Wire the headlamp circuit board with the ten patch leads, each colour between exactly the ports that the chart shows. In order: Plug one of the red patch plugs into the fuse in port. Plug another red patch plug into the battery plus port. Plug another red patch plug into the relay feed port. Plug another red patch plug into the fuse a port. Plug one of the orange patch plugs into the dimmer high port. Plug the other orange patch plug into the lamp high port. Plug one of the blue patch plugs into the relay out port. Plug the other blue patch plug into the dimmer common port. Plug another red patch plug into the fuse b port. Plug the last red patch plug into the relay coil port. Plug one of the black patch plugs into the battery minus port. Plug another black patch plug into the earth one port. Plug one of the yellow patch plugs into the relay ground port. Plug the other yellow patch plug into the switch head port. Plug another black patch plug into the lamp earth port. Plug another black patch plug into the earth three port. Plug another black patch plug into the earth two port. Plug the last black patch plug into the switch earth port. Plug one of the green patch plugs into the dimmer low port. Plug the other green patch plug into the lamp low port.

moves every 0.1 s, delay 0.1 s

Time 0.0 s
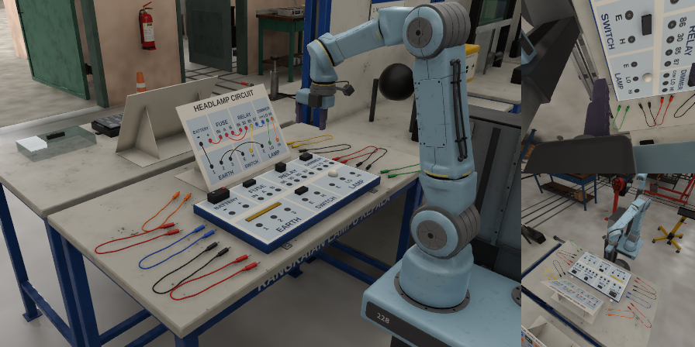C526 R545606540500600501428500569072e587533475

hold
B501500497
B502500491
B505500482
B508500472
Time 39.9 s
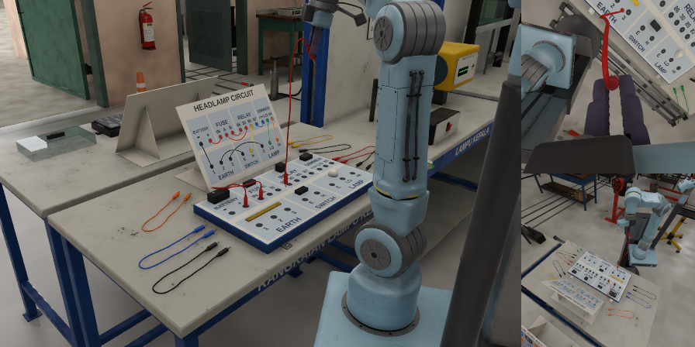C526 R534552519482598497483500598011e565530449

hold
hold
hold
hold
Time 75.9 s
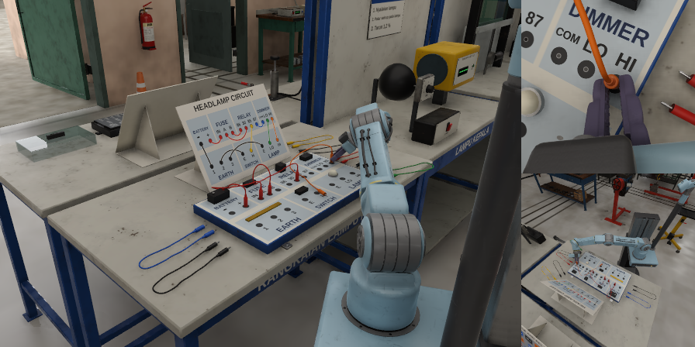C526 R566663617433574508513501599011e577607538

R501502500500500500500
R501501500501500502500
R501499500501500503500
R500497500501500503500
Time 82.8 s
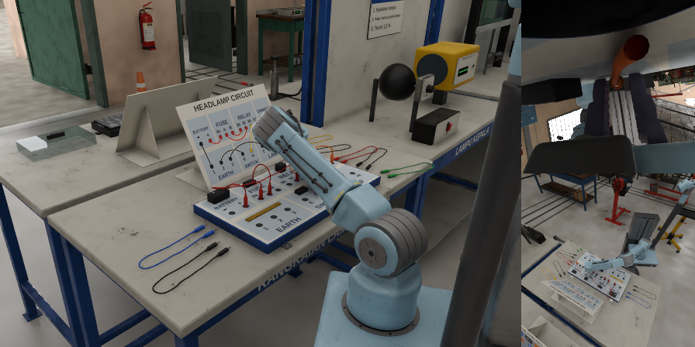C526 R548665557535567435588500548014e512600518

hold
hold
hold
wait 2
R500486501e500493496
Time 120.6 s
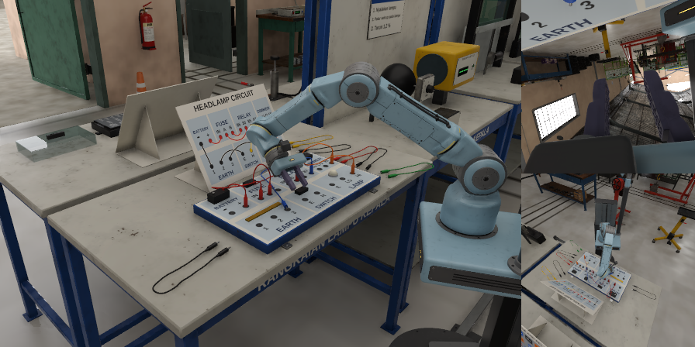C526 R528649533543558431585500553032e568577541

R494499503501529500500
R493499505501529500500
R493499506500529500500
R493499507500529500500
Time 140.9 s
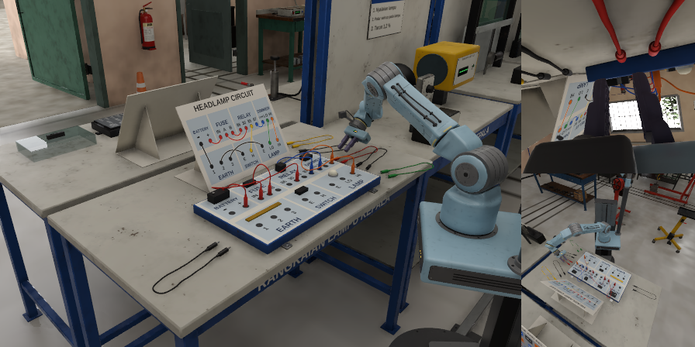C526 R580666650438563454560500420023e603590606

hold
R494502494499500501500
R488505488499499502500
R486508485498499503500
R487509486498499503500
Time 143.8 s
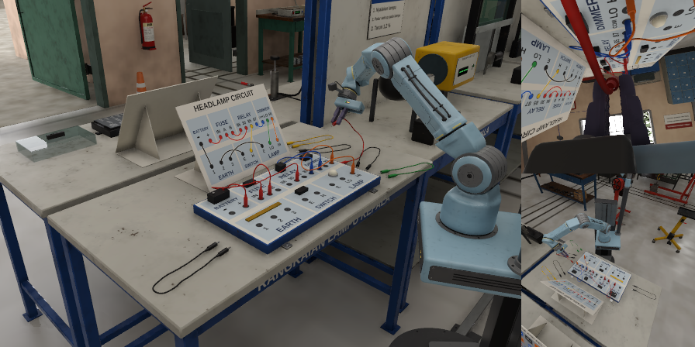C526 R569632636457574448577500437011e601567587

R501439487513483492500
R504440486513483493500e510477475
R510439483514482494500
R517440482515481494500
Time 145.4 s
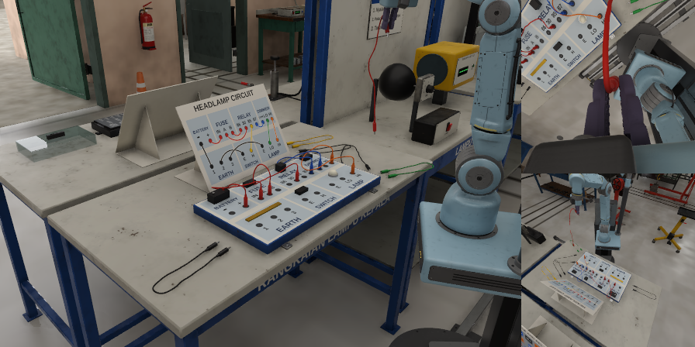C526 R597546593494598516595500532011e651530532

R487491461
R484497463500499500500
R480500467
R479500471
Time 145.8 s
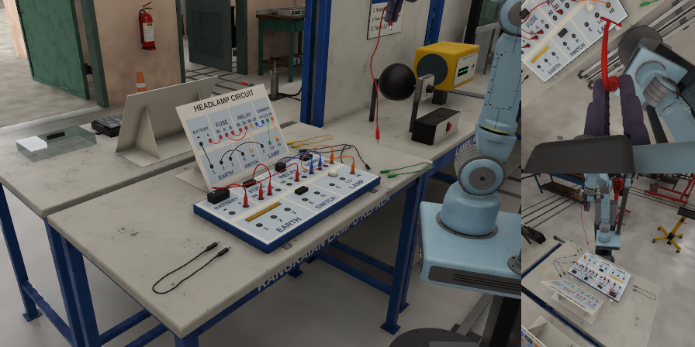C526 R592540575491597521593500537011e657530529

R480500474
R482501478
R486501482
R489500486
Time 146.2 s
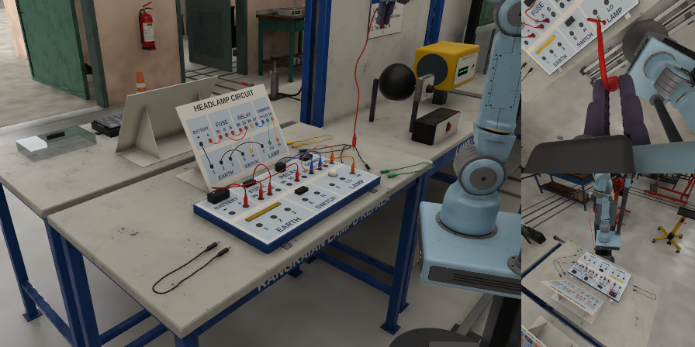C526 R584541564492598521593500537011e654530528

R492500490
R494500494
R497500497
hold
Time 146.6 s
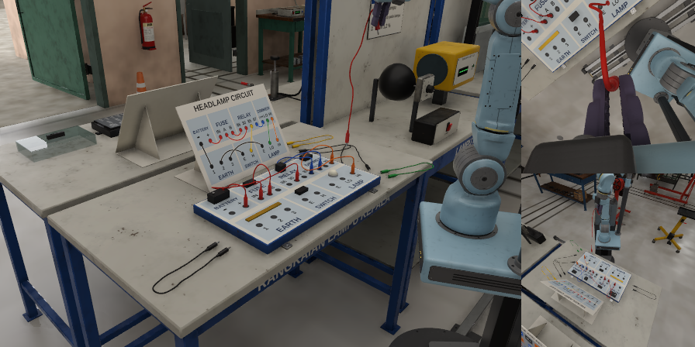C526 R580541559492598520593500537011e652530529

hold
hold
hold
hold
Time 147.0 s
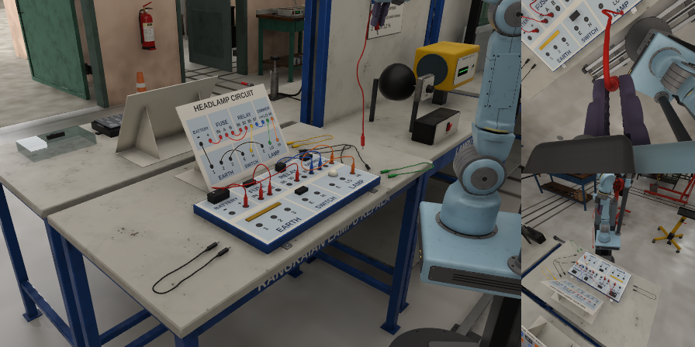C526 R580541559491598520593500537011e652530529

hold
hold
hold
hold
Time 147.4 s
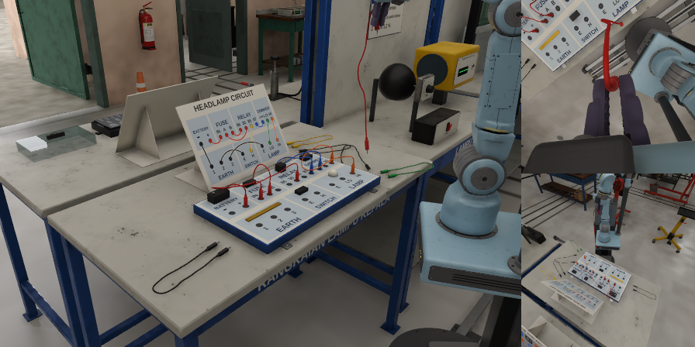C526 R580541559491598520593500537011e652530529

hold
hold
hold
hold
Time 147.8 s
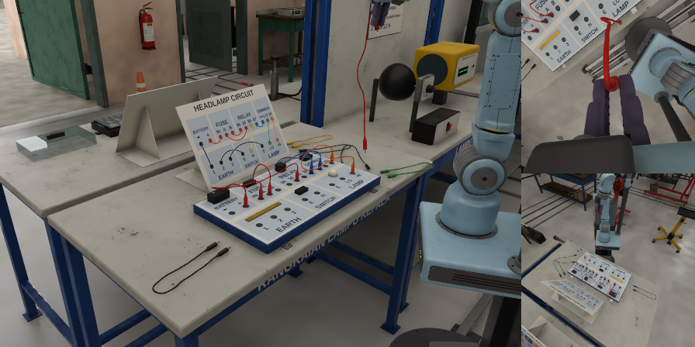C526 R580541559491598520593500537011e652530529

hold
hold
hold
R500508500
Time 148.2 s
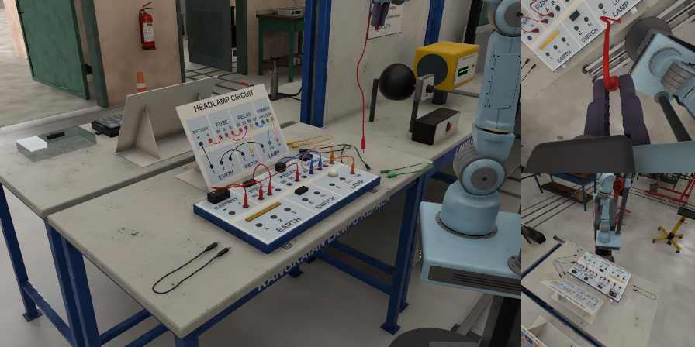C526 R580541559491598520593500537011e652530529

R500518500
R500528499
R499536498
R496545497
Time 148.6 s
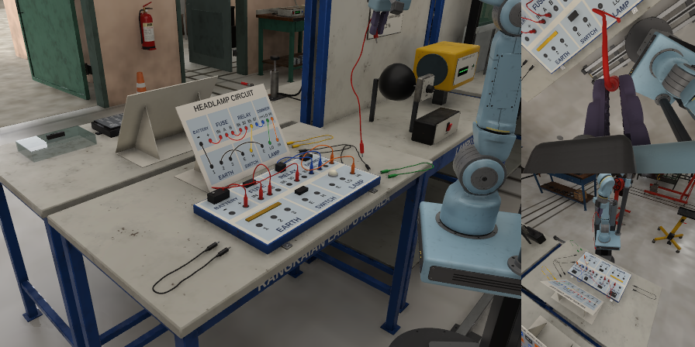C526 R580548559492598520593500537011e655530528

R493552496
R489555493502500501500
R486553489504500502500
R482551484507500503500
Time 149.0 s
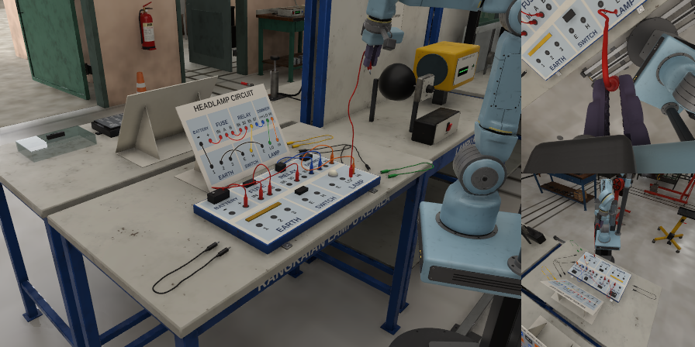C526 R576570557491597522593500537011e658530527

R479547480509499504500
R476546477510498504500
R475546477510498504500
R472546479509497504500
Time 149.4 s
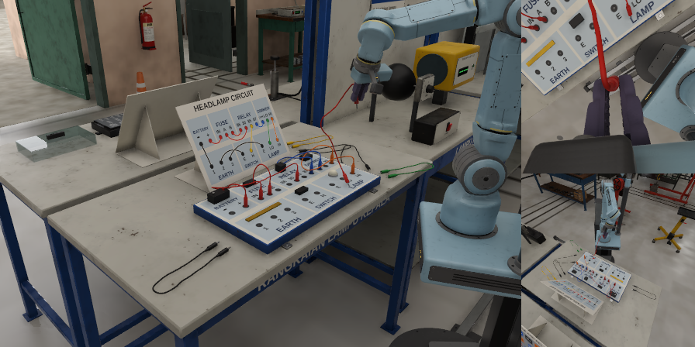C526 R567591549486593533592500539011e653530527

R469545484508496504500
R463539498507496504500
R457534511506496503500
R454527521504497502500
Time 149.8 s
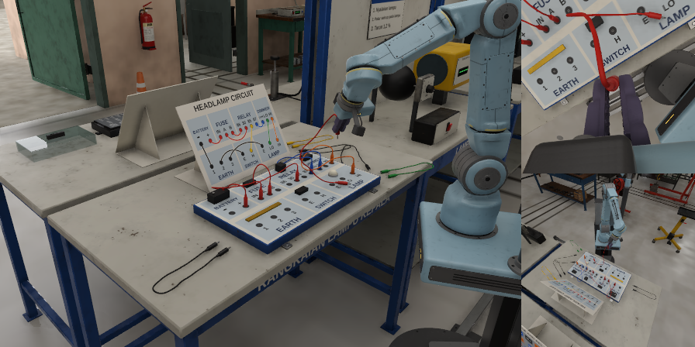C526 R553610543479587544590500543011e636531527

R453523527503497502500
R453522530503497502500
R454522530502497502500
R457526528502496502500
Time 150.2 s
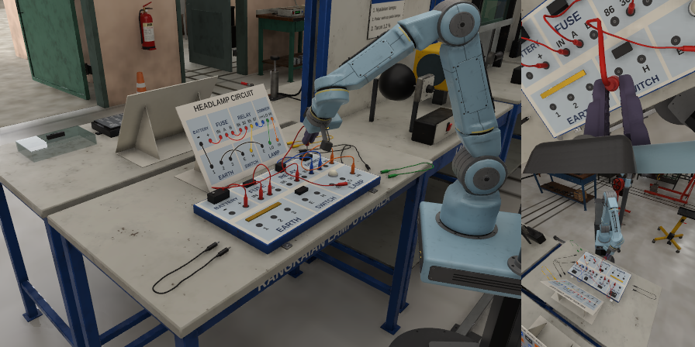C526 R533621554475585547588500547011e615537530

R461532526503496502500
R473541518503495502500
R485548510502494501500
R494547505501496501500
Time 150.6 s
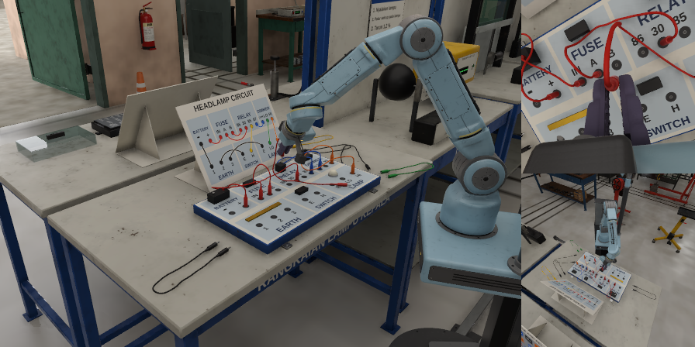C526 R518636563470583547585500553011e598546534

R498542503501498501500
R499531501
R500521500
R500511500
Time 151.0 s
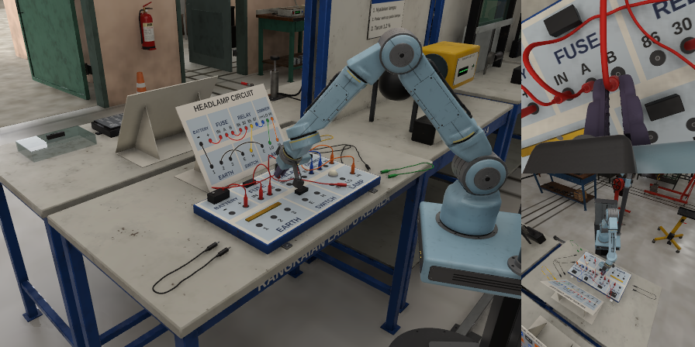C526 R516654565467582547583501556011e587554532

hold
R500500501
hold
hold
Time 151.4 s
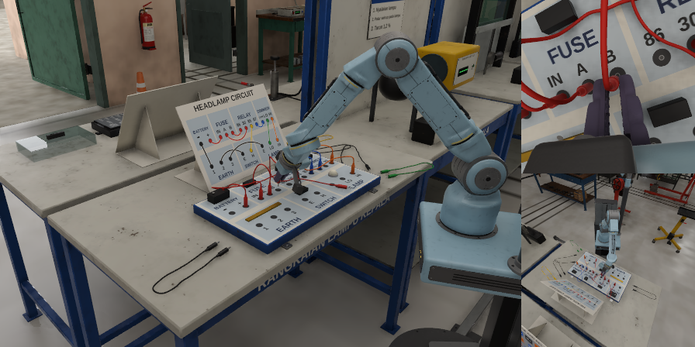C526 R516657565467582547583501556011e585555531

hold
R500502502
R500505504
R500508503
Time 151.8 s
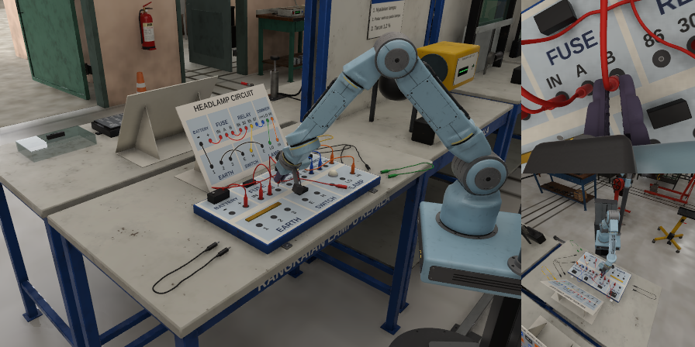C526 R516658565467582547583501556011e585555531

R501509501
R501509500
R500508500
hold
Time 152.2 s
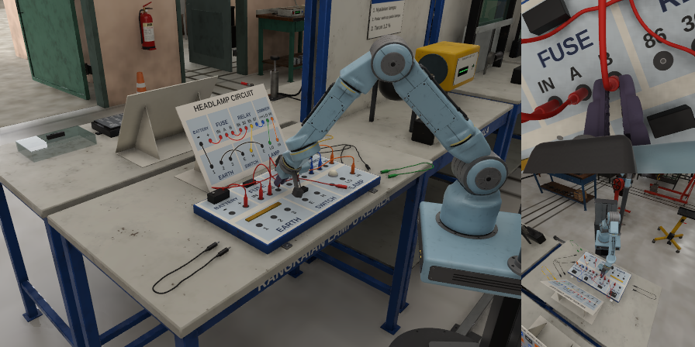C526 R516661566467582547582501557011e583557530

hold
hold
R501506500
R501509500
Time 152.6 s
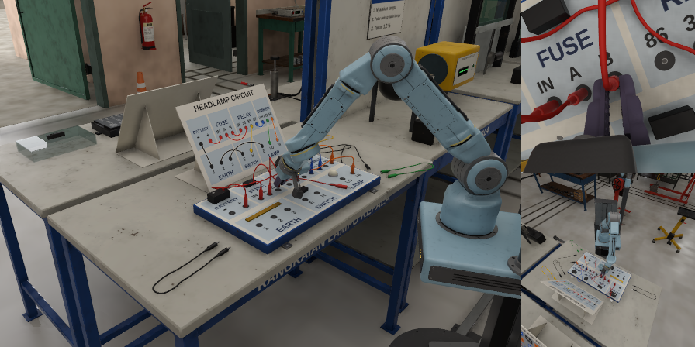C526 R516662566467582547582501557011e582558530

R501511500
R501511500
R501511500
hold
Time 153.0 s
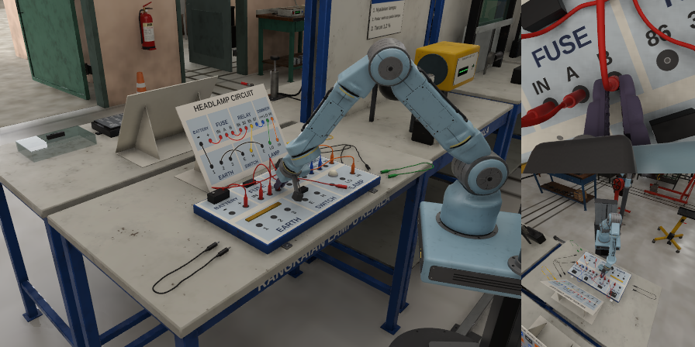C526 R516664566466581547582501557011e581559528

R501503500
R501501500
R501500500
R501500500499500499500
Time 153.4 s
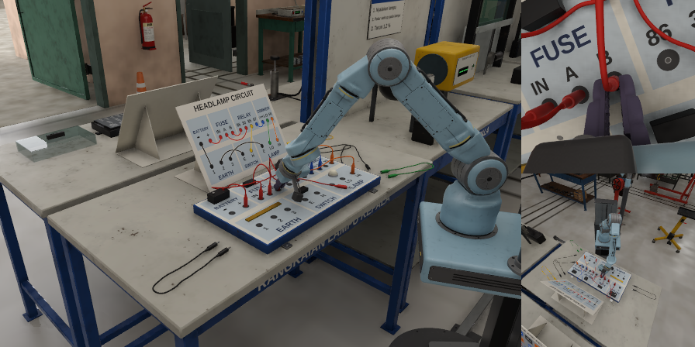C526 R516664566467581547582501557011e581559528

hold
hold
R501500500500500500510
R501500500500500500507
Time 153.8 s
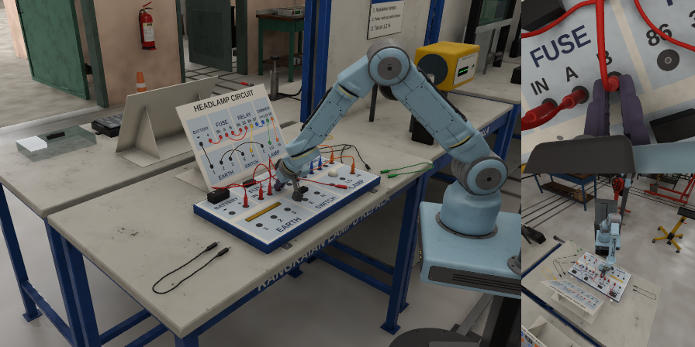C526 R516664566467582547582501557011e581559529

hold
hold
hold
R500498499
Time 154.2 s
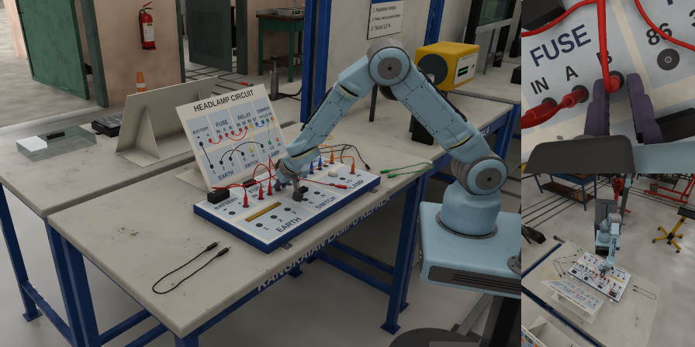C526 R516664566467582547582501557018e581559529

R500494496
R502487494499500499500
R505482494
R508481495496498497500
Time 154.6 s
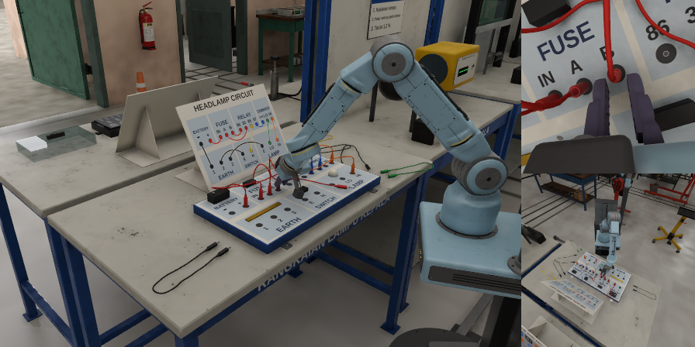C526 R516660564468582546582500557018e583557530

R510482495492496495500
R511484497490495493500
R511485497490494492500
R512487498490494492500
